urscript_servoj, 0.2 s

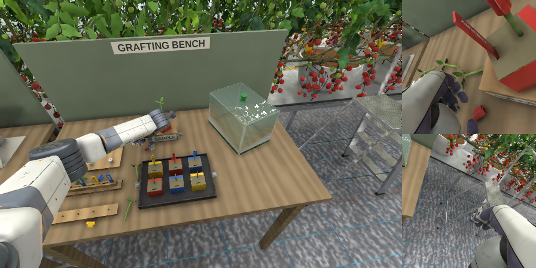R joints 51 116 -38 111 108 -62 5, 393 -517 411, 0 0 -100, 100 0 0, 96, tips 15 -12 123, 21 106 124, 4 106 125, -13 107 122, -28 104 102. L joints 56 38 -71 65 31 -90 96, 610 411 20, -16 6 -98, -34 -94 0, 16, tips 18 -25 106, 17 -69 108, 6 -43 74, -10 -40 66, -21 -39 60. Torso joints 771. Base. Head 15 45. Camera 129 21 665, 68 18 -71, 26 -97 0
servoj([0.8958, 2.0211, -0.6595, 1.9351, 1.8850, -1.0849, 0.0811]) # right
rq_move(0) # right
set_thumb([0.015, -0.012, 0.123]) # right
set_index([0.021, 0.106, 0.124]) # right
set_middle([0.004, 0.106, 0.125]) # right
set_ring([-0.013, 0.107, 0.122]) # right
set_little([-0.028, 0.104, 0.102]) # right
servoj([0.9693, 0.6640, -1.2318, 1.1301, 0.5396, -1.5670, 1.6793]) # left
rq_move(211) # left
set_thumb([0.018, -0.025, 0.106]) # left
set_index([0.017, -0.069, 0.108]) # left
set_middle([0.006, -0.043, 0.074]) # left
set_ring([-0.010, -0.040, 0.066]) # left
set_little([-0.021, -0.039, 0.060]) # left
set_torso([0.771])
set_base([0.000, 0.000, 0.0000])
set_head([0.2580, 0.7839])

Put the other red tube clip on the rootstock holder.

servoj([0.9553, 0.6463, -1.2351, 1.0967, 0.5306, -1.5382, 1.6838]) # left
set_thumb([0.018, -0.025, 0.107]) # left
set_index([0.017, -0.069, 0.107]) # left
set_middle([0.006, -0.044, 0.073]) # left
set_base([0.000, 0.000, 0.0002])
